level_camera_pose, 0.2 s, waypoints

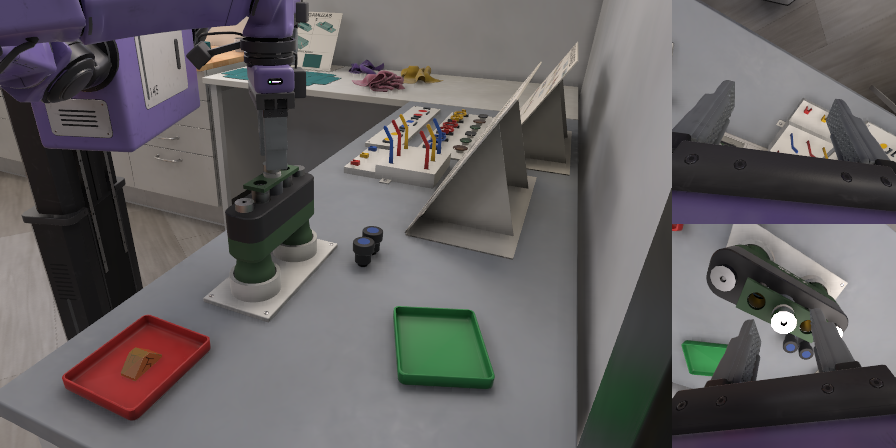R -85 220 644, 0 100 0, -26 0 97, 52. L -100 155 1022, 0 100 0, 10 0 99, 94. Base. Camera 1269, 1 46 89, 100 -2 0
R479555411500600500474500597052 L475539506500600500510500599094 B500500500

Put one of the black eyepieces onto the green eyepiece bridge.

R491551413500600500450500586054
